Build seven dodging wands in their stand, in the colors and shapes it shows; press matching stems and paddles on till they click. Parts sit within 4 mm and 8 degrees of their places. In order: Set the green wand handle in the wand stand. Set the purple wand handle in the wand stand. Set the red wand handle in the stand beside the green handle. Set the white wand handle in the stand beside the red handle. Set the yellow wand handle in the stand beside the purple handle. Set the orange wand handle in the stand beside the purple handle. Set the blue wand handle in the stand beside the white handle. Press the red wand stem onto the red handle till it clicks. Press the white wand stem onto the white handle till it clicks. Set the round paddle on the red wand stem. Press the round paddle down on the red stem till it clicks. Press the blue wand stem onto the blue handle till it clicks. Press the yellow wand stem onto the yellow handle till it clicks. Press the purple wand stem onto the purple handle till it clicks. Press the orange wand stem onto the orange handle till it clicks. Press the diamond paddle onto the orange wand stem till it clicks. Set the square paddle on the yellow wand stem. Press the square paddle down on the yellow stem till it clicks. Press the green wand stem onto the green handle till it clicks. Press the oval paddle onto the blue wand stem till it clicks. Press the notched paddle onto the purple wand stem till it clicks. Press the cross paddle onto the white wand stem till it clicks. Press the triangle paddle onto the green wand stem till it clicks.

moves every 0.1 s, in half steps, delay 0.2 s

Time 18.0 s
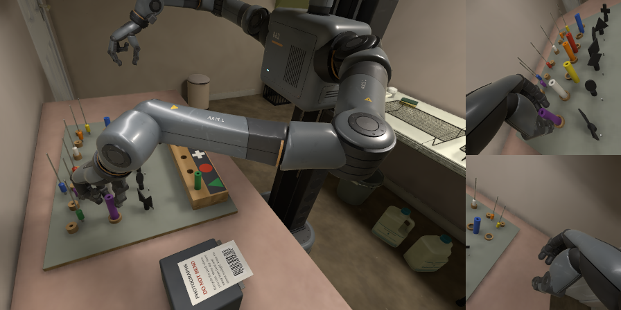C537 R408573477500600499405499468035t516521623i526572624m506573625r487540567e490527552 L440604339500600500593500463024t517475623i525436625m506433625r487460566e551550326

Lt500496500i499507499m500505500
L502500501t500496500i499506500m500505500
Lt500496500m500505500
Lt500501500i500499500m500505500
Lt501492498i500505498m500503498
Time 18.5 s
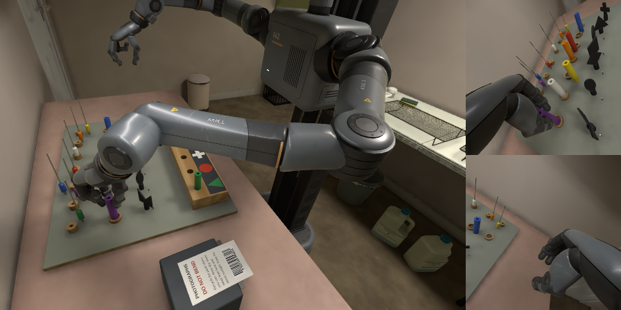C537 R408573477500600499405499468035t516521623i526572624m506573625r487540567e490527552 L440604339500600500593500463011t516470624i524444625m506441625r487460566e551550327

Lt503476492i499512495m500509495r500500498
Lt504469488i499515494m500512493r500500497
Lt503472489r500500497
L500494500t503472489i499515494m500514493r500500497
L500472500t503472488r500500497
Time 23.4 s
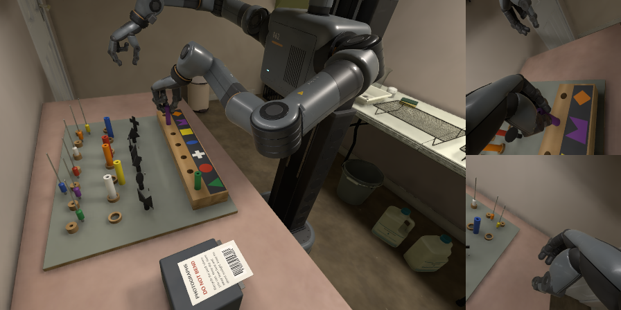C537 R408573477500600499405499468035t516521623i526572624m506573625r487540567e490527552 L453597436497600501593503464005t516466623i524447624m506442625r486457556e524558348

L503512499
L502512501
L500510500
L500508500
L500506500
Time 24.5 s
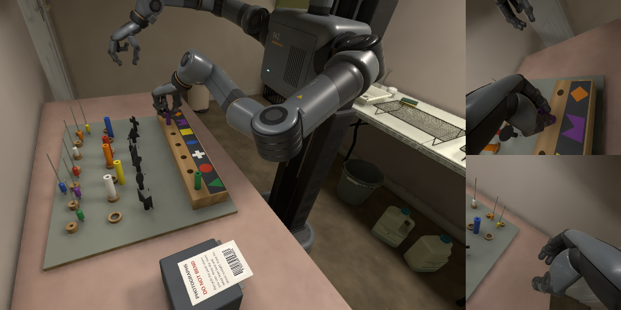C537 R408573477500600499405499468035t516521623i526572624m506573625r487540567e490527552 L453601435497600501593503464006t516467623i524447625m506442625r486457556e525560348

Lt500501500i500498500m500498500
Lt500501500i500498500m500498500
Lt500505500i501491500m500494500r500501502
Lt501509500i501485499m500490499r500501505
Lt501506500i501488499m500493499r500501505
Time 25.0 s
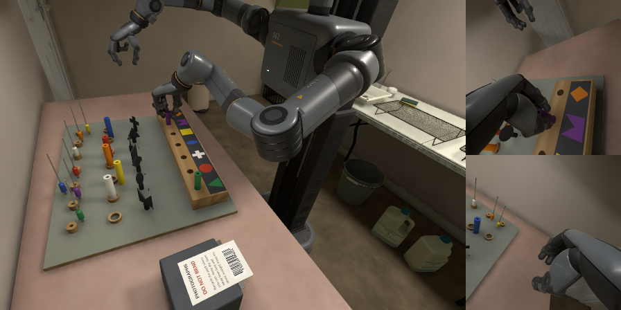C537 R408573477500600499405499468035t516521623i526572624m506573625r487540567e490527552 L453602435497600501593503464013t516470623i524443625m506439625r486457556e525560348

L500484500t500501500i500496500m500498500r500501505
L500456500t500504500i500495500m500496500r500501505
L485440485t500505500i500495500m500495500r500501505
L462442457499500497500m500495500
L442458433
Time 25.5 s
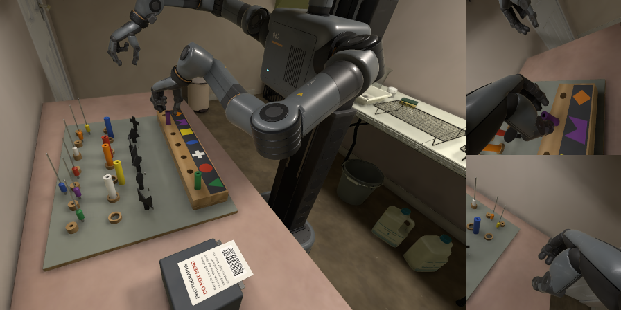C537 R408573477500600499405499468035t516521623i526572624m506573625r487540567e490527552 L453596435497600501593504464032t517478623i526429624m506429624r487460564e525559348

L430474424
L428488419499500497500e500472489
L427496421e495474496
L427502421
L428508419500500500500
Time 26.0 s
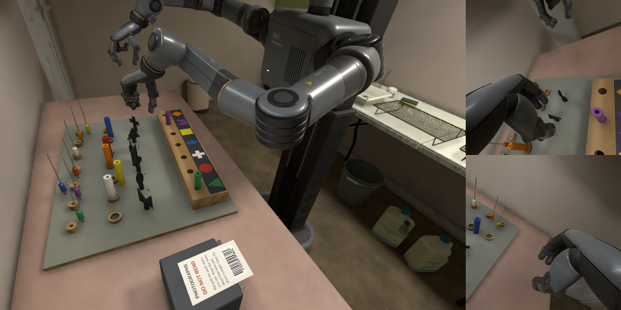C537 R408573477500600499405499468035t516521623i526572624m506573625r487540567e490527552 L436587417499600500593501463039t517481623i526426624m506426624r487460567e524550345

L433518423501500498500
L442526433
L457530453498500499500
L476534474
L491530490
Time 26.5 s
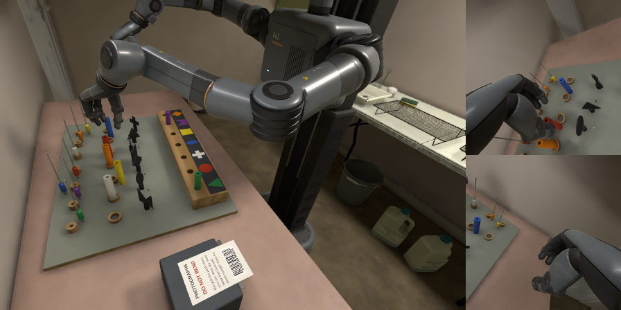C537 R408573477500600499405499468035t516521623i526572624m506573625r487540567e490527552 L418592397501600501593500463039t517481623i526426624m506426624r487460567e522548347

hold
hold
hold
L500500500
L500508500t500495500i500504500m500505500
L500520500
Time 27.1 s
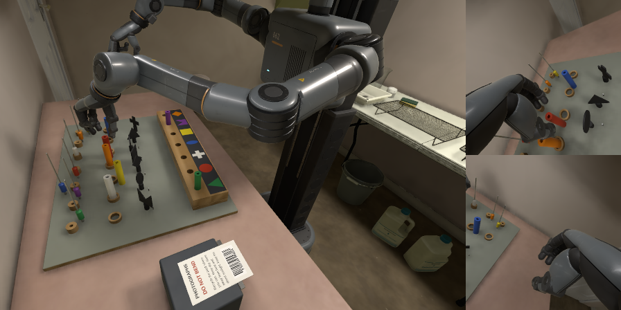C537 R408573477500600499405499468035t516521623i526572624m506573625r487540567e490527552 L416597395501600500593499463039t517481623i526426624m506426624r487460567e521550349

L500528500t500495500m500505500
L500528500t500496500i500503500m500505500
L502522501501500503500t500496500i500503500m500505500
L503516499i500503500m500505500
L501512498t500496500i500503500m500505500
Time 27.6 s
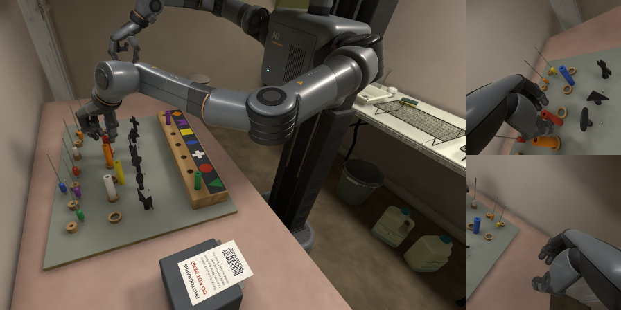C537 R408573477500600499405499468035t516521623i526572624m506573625r487540567e490527552 L416602395501600500593499463028t517475623i526430624m506432625r487460567e521552350

Li500503500m500505500
Lt500496500i500503500m500505500
Lt500496500i500503500m500505500
Lt500496500i500503500m500505500
Lt500501500i500503501m500501500
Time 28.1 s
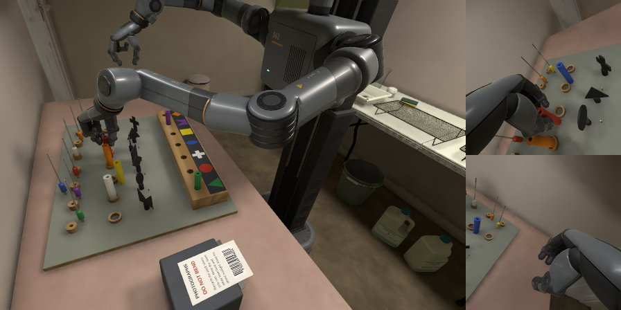C537 R408573477500600499405499468035t516521623i526572624m506573625r487540567e490527552 L416605395500600500593500463016t517470623i525435624m506440625r487460567e521554350

Li500503501
Li500505500
Li499507500
Li499506500
Lt501491498i500504498m500504498
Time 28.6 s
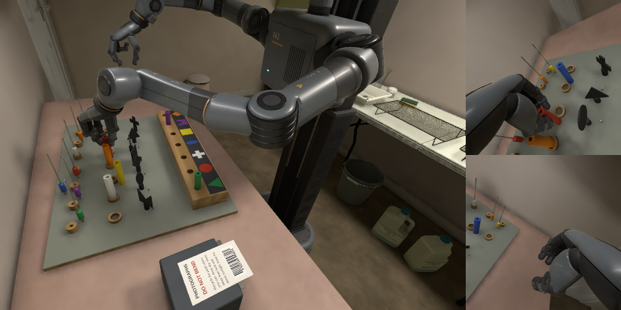C537 R408573477500600499405499468035t516521623i526572624m506573625r487540567e490527552 L416604395500600500593500463013t517470624i525440625m506442625r487460567e521554350

L500484500t502480494i499507496m500509496r500500497
L500458500t503473490i499510495m500512494e499478493
L504432500t503472488i499513494m500513493r500500497e499464487
L512414497t503474489m500514493r500500497
L533418488r500500497
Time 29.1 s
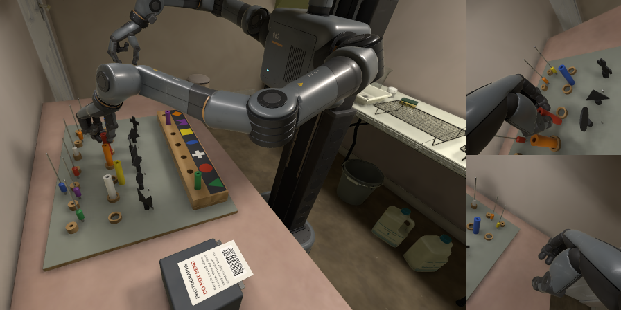C537 R408573477500600499405499468035t516521623i526572624m506573625r487540567e490527552 L416600394500600500593500463008t517467623i524443624m506443624r487460564e521552349

L566444478t503473489i499515494r500500497
L591470472502500501500r500500497
L599484467t504469486i499517493m500517491
L602492466t504466484i498519492m500518490r500499498
L600498469500500500500t505464482i498519491m500519489r500499498e591488446
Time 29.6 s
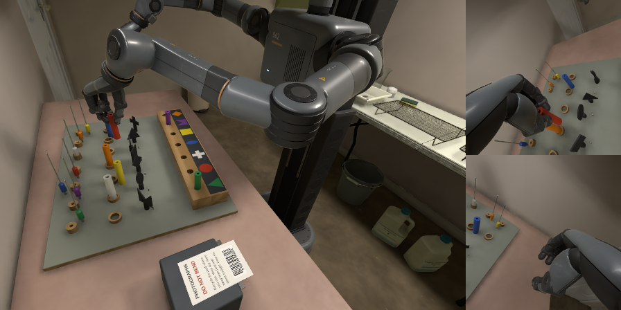C537 R408573477500600499405499468035t516521623i526572624m506573625r487540567e490527552 L428583391499600500593501463007t517466623i524443624m506443624r487460560e530546338

L600504471
L599506468r500499499
L599510467502500501500
L601514467
L595520471
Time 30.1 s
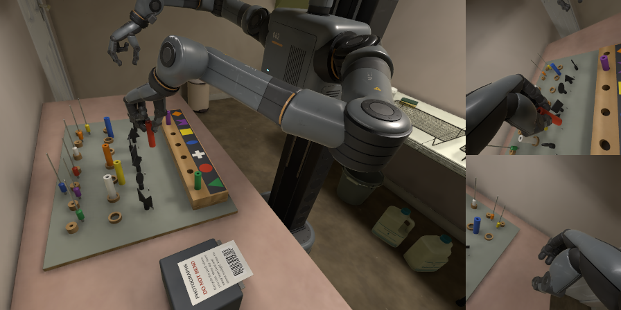C537 R408573477500600499405499468035t516521623i526572624m506573625r487540567e490527552 L455583382497600500593503464006t517466623i524444624m506443624r487459557e555543324

L581528474
L558534481
L533538490t504467484i499518492m500518490r500499499
L512530497t503474489i499514494m500515492
L503514497t503475490m500514493
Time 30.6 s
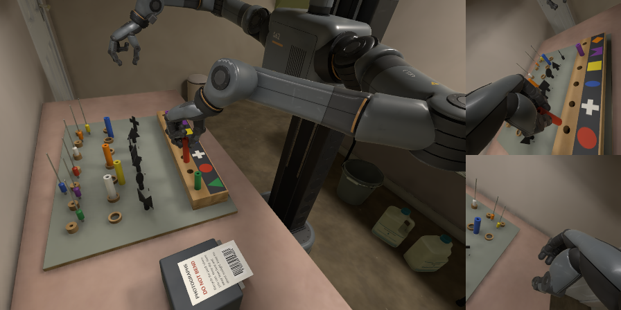C537 R408572477500600499405499468035t516521623i526572624m506573625r487540567e490527552 L478588374496600501593504464006t517466623i524444624m506443624r487458557e581537320

hold
L500500500
hold
L500502500499500502500
L500508500498500504500
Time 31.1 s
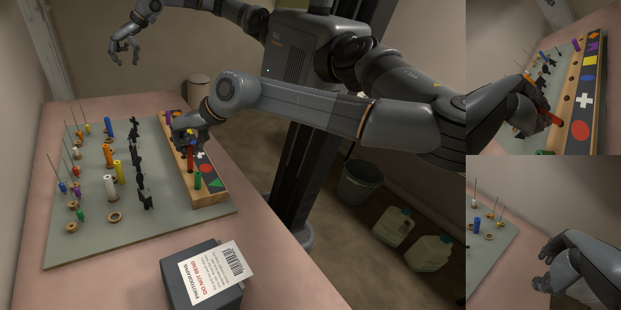C537 R408573477500600499405499468035t516521623i526572624m506573625r487540567e490527552 L479592374497600501593503464007t517467623i524444624m506443624r486457556e582537320

L502512501497500503500
L501512503
L500510500
L500510500
L500512500
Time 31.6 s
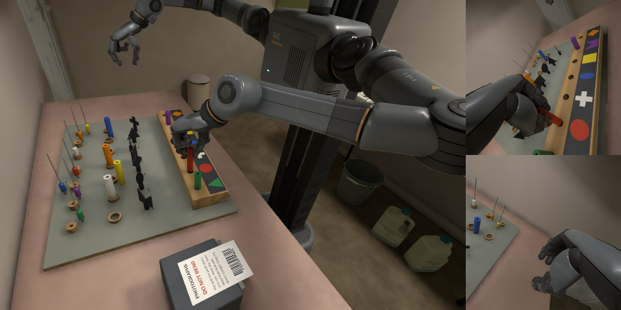C537 R408572477500600499405499468035t516521623i526572624m506573625r487540567e490527552 L479595374495600500593504464007t517467623i524444624m506443624r486457556e582539320

L500512500
L500510500
L500510500
L502512501
L502512501
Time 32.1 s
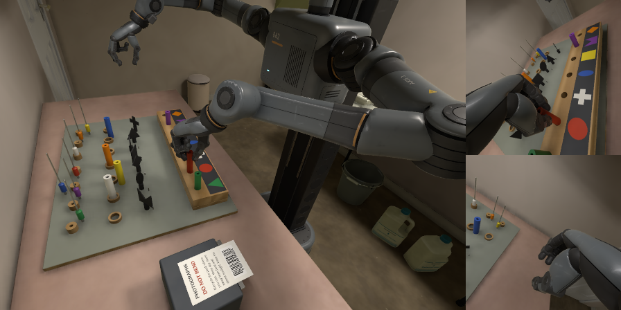C537 R408573477500600499405499468035t516521623i526572624m506573625r487540567e490527552 L479597374495600500593505464007t517467623i524444624m506443624r486457556e582541320

L500510500
L500510500
L500510500
L500508500
L500504500
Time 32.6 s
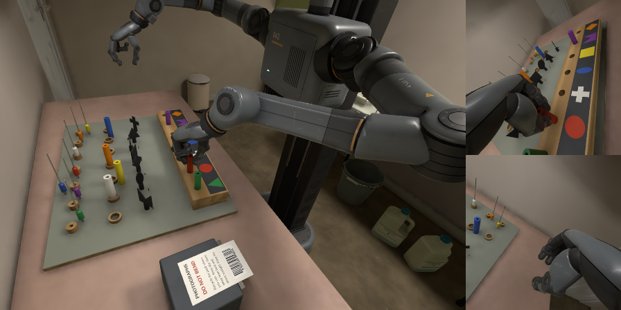C537 R408573477500600499405499468035t516521623i526572624m506573625r487540567e490527552 L479601374495600500593504464007t517467623i524444624m506443624r486457556e582543321

hold
hold
L500500500t502487496i499507498m500508497
Lt500499500i500501500m500501500
Lt500501500i500499500m500499500
Lt500501500i500499500m500498500
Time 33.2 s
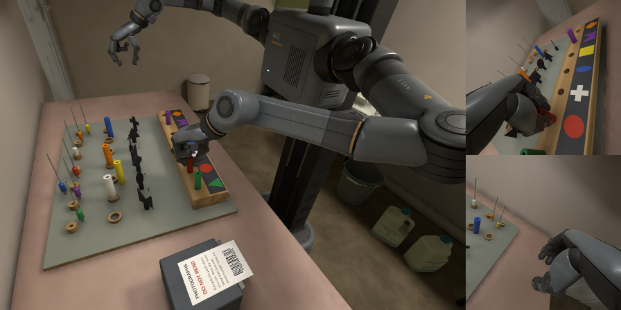C537 R408573477500600499405499468035t516521623i526572624m506573625r487540567e490527552 L479602374495600500593504464008t517467623i524443625m506443625r486457556e582543321

Lt500501499i500498499m500498499
Lt500502499i500497499m500498499
Lt500508500i501489500m500490500r500501504
Lr500503506
Lt500501501i500496500m500497500r500503507
